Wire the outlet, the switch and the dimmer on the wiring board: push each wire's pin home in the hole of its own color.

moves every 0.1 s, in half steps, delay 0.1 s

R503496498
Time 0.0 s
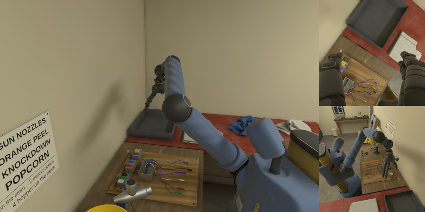C521 R503631591498592538595490531152t500408677i515590678m485590678e520584452

hold
R503490498e496496505
R503484498e496488505
R503476498e495480503
R502472496e495476503
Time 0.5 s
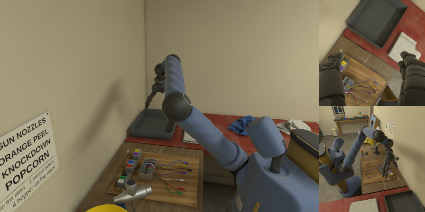C521 R503629591498592538595490531152t500408677i515590678m485590678e520583452

R500464497e495470503
R502460499e496464505
R503452498e497458507
R503448498e499456506
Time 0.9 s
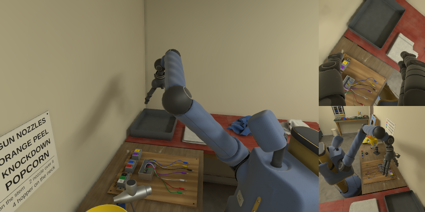C521 R503621591498592538595490531152t500408677i515590678m485590678e520576452

R503446498e500456507
R503452498e497460507
R503456498e496462505
R502456499e496460505
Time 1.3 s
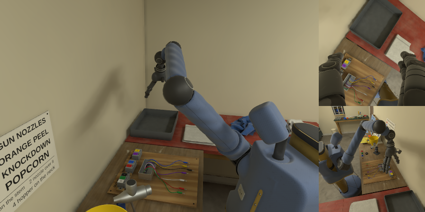C521 R503610591498592538595490531152t500408677i515590678m485590678e520566453

R503456498e496460505
R503456498e496460505
R503458498e495462503
R503456498e493462505
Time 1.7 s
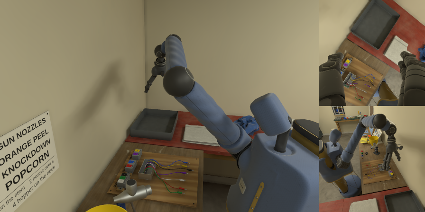C521 R503601592498592538595490531152t500408677i515590678m485590678e520557453

R503454498e496460505
R503456498e496460505
R503456498e496460505
R502456496e496462505
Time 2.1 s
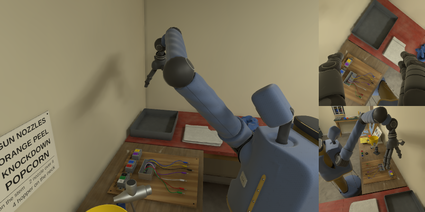C521 R503592592498592538595490531152t500408677i515590678m485590678e520548453

R502456496e496462505
R503458498e495462506
R503458498e495462506
R503458498e495462506
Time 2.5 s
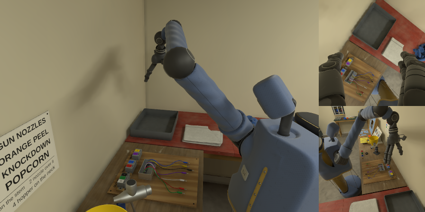C521 R503583591498592538595490531152t500408677i515590678m485590678e520539453

R503458498e496462505
R503458498e496462505
R503458498e496462505
R503454498e496460505
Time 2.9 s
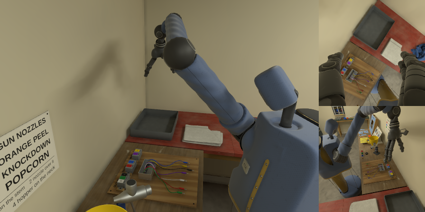C521 R503575591498592538595490531152t500408677i515590678m485590678e520530453

R503454498e495460506
R503454498e495460506
R503458498e496462505
R503458498e496462505
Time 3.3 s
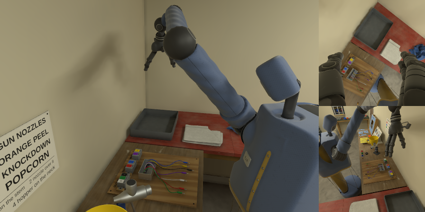C521 R503566592498592538595490531152t500408677i515590678m485590678e520521453

R503456498e496462505
R503454498e496460505
R505456497e496460505
R505456497e495462506
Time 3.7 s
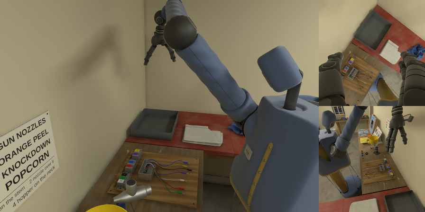C521 R503557592498592538595490531152t500408677i515590678m485590678e520512453

R502458496e495462506
R502458496e495462506
R503456498e496460505
R503456498e496460505
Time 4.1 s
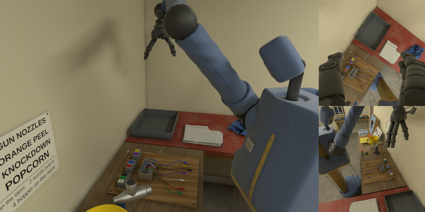C521 R503548591498592538595490531152t500408677i515590678m485590678e520504453

R503456498e495460506
R505454497e495460506
R505454497e495460506
R503458498e495460506
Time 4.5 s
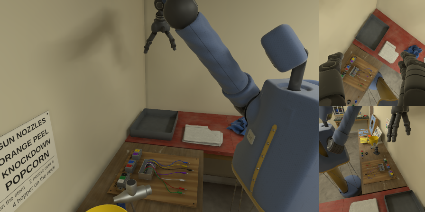C521 R503539591498592538595490531152t500408677i515590678m485590678e520494453

R503464498e493464505
R503470498e491470504
R503476498e493480505
R503484498e496488505
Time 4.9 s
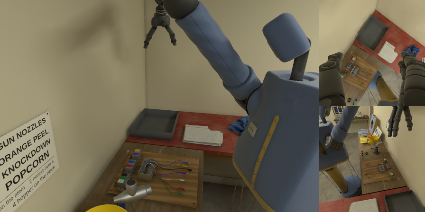C521 R503532592498592538595490531152t500408677i515590678m485590678e520486452

R502490496e496496505
hold
hold
hold
Re485510510
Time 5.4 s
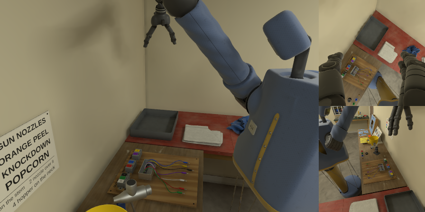C521 R503531591498592538595490531152t500408677i515590678m485590678e520485452

Re470522516
R504496499e462530519
Re465528520
hold
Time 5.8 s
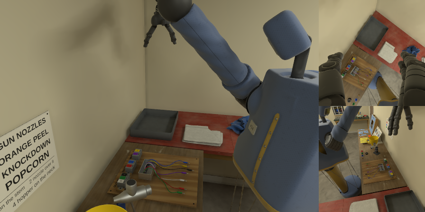C521 R503531592498592538595490531152t500408677i515590678m485590678e515488454

hold
hold
hold
hold
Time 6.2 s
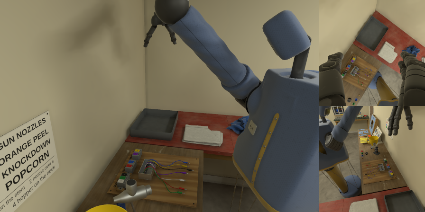C521 R503531592498592538595490531152t500408677i515590678m485590678e513490455

hold
B498502497
B489507486
B478514471
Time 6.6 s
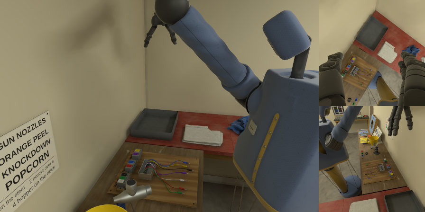C521 R503531592498592538595489530152t500408677i515590678m485590678e513490455

B467522457
B458529446
R512492493 B453533439
B452534436
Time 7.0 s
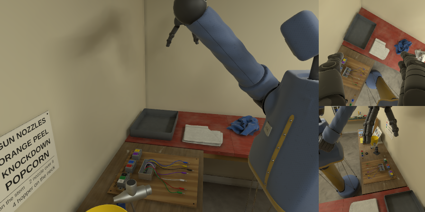C521 R545531600503592538598490516152t500408677i515590678m485590678e531489461

B454532439
B460528447
B468522458
B479514472
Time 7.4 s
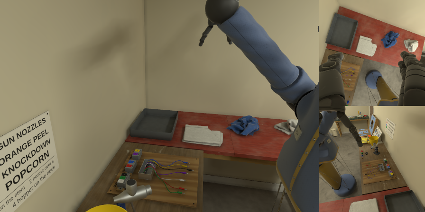C521 R594530600510592537599490499152t500408677i515590678m485590678e557490467

B491506488
hold
hold
hold
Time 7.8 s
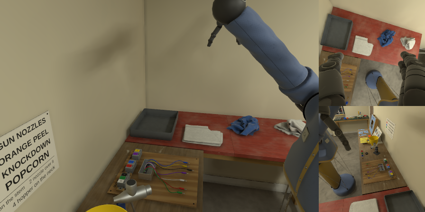C521 R602531601511593536599490496152t500408677i515590678m485590678e565490469

hold
hold
hold
hold
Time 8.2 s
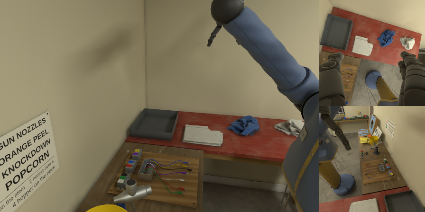C521 R603530600511592537599490496152t500408677i515590678m485590678e565490468

hold
hold
hold
hold
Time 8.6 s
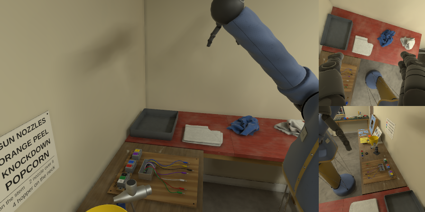C521 R602531600511592536599489496152t500408677i515590678m485590678e565490468

hold
hold
hold
hold
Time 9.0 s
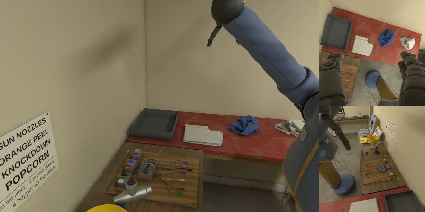C521 R602531600511592537599490496152t500408677i515590678m485590678e565490468

hold
hold
hold
R492498512508500496500t500504500i500496500m500496500e491510496
R478500531516498491500t500512500i500488500m500488500e473532493
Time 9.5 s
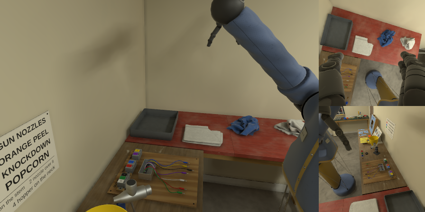C521 R602531601511592537599489496152t500408677i515590678m485590678e565490468

R462502549525496485500e446568497
R450502562534494479500t500510499i500490499m500490499e426600498
R433502568540492474500t500507499i500489499m500489499e418624489
R425504567544490472500t500507500i500489500m500489500
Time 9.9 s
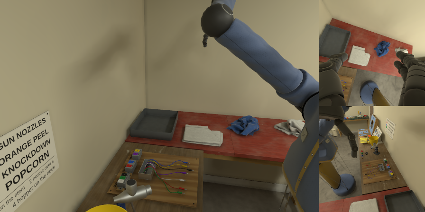C521 R593531613521581554597478496131t500422677i515576678m485576678e555502466

R425504560546488471500t500506500i500488500m500488500
R425506553546484471500t500507500i500487500m500487500
R425508545545484473500t500507500i500488500m500488500
R425510538545484473500t500508500i500488500m500488500e453658477
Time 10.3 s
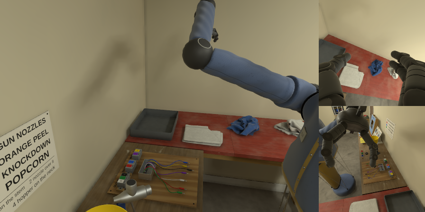C521 R576533628529555578591460495107t500431677i515560678m485560678e540532463

R432510528541484475500t500508500i500488499m500488499e464648478
R441508518535484481500t500509500i500488495m500488495e473642493
R447508514530484482500t500510500i500488489m500488489e480632501
R449510514528486480500t500510500i500486484m500486484
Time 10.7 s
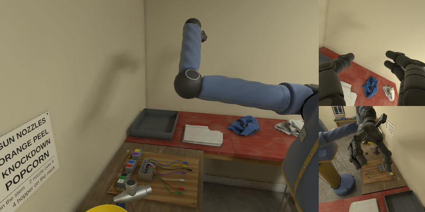C521 R562534634526528592584447492081t500441677i515545675m485545675e532561459

R448512508528486480500t500509500i500488488m500488488
R449514504528484480500t500512492i500490493m500490493
R449514504527482482500t500512488i500491498m500491498e503626507
R450516502525482481500t500512484i500494499m500494499e509640523
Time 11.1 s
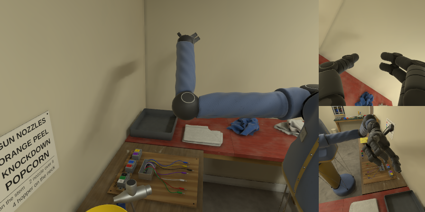C521 R550537637518507598577437490052t500455673i515530661m485530661e530584458

R451520500525482478500t500511489i500495500m500495500
R451520498525482478500t500509494i500495500m500495500
R445520491530478474500t500507498
R436526483534474468500t500506500i500497500m500497500
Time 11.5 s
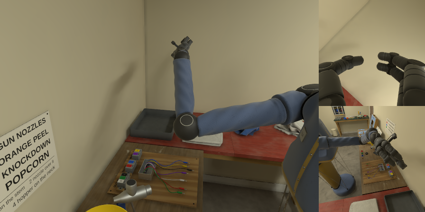C521 R538541638505487599568428487031t500469659i515523660m485523660e533609460

R432538475535470463500t500505500
R436550470534470461500t500502500
R443562466533470459500t500504498i500497498m500497498e565646525
R448572462530470457500t500504500i500499500m500499500
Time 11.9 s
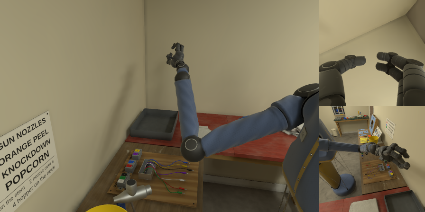C521 R523550633478466592549415480024t500474659i515521660m485521660e542639463

R457572453527470458500t500503499i500498499m500498499
R460572446526470459500t500500501i500501501m500501501
R464572439526470459500t500501501e586614537
R468576437524470458500e587604543
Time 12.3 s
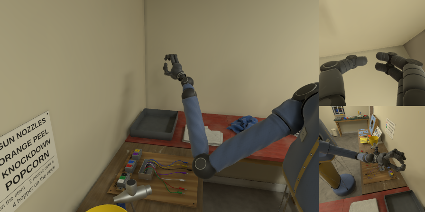C521 R513564624453462579529408473019t500477658i515519659m485519659e557666467

R478580436521470459500t500501500e590598552
R486584439520470458500e593590562
R492586438518470456500
R497588437515470457500
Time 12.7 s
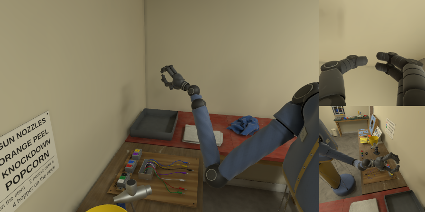C521 R506584609425472560504408461020t500478659i515520660m485520660e575686475

R502590433513470456500e598562590
R506588431513470456500e594550599
R509586431512470457500e595538612
R512588433511470456500e598528626
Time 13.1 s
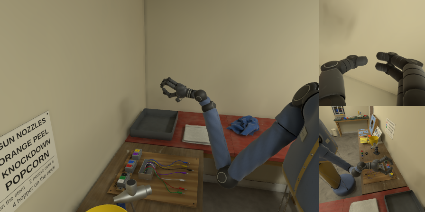C521 R506605595409493542484414451020t500478659i515520660m485520660e595700489

R517590434511468456500e599514639
R521590434508468457500e595502644
R521576444504474462500e589490635
R519558455504480469500e599484634
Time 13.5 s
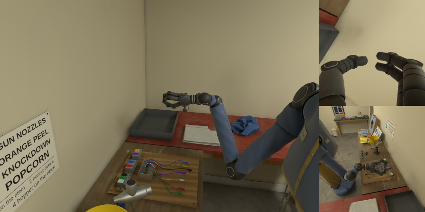C521 R509625580405519524470425440020t500478659i515520660m485520660e615705511

R516544460504482473500e612476638
R515542464503482475500e611466635
R516542463501482477500e606454629
R517544461501484477500e599444621
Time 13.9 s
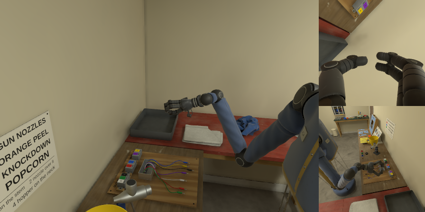C521 R513637572408536514464434435020t500478659i515520660m485520660e637701537

R518544459503484475500e587434613
R518544459503482475500e574426607
R520546458504482473500e564416605
R522548457502482472500e555406603
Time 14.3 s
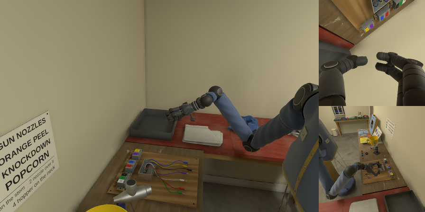C521 R516648564415552506460442429020t500478659i515520660m485520660e656688561

R523548455502484472500e543400596
R525550454503482471500e530390591
R527552450504482466500e514380590
R527550453503482468500e498382577
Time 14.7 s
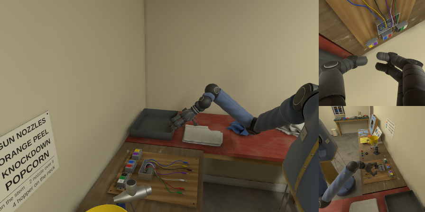C521 R521661554428569499457454422020t500478659i515520660m485520660e665667582

R526540459502486472500e492398560
R521532466503488475500e484410547
R520530468503488478500e479418537
R520530468503488478500e477422533
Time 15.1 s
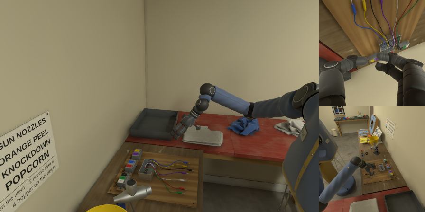C521 R527671546443582495457465417020t500478659i515520660m485520660e662645595

R519528469502490480500e473428528
R517524473501492481500e471434521
R515522474501492481500e473444518
R515520474502492482500e468444514
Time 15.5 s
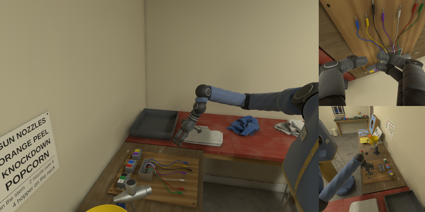C521 R531678540456590494458474413020t500478659i515520660m485520660e655630601

R515522474502492482500e468450512
R514522473502492482500e464450509
R515522471502492482500e461450507
R515522471502494482500e458450505
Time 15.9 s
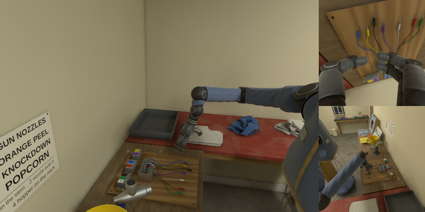C521 R534684535468595494460481410020t500478659i515520660m485520660e647619603

R517522473502494482500e457454502
R517522473502492482500e457458499
R517522473504492483500e453464494
R518524471505492482500e445460491
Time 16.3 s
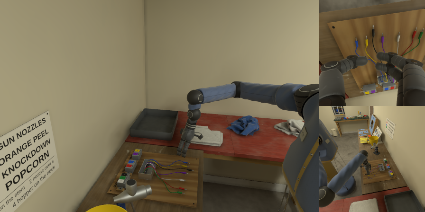C521 R537690530481598495463488408020t500478659i515520660m485520660e636609603

R519526469505492479500e436454487
R519524472505492479500e437452486
R519520476506494480500e443460485
R517512483505496486500e457474485
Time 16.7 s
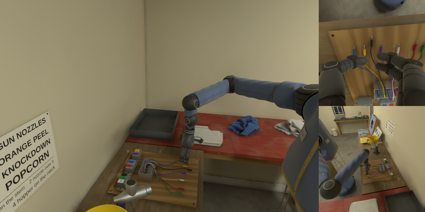C521 R542696524495600498467497406020t500478659i515520660m485520660e623599601

R510504490503498492500e480488494
Re496494499
R503498499
hold
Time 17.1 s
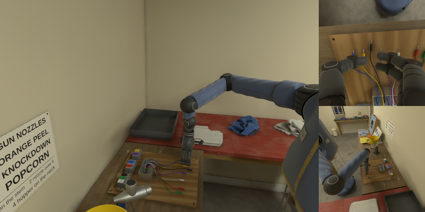C521 R543697523500600500468500405020t500478659i515520660m485520660e616595599

hold
hold
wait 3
R502494497
R503494495
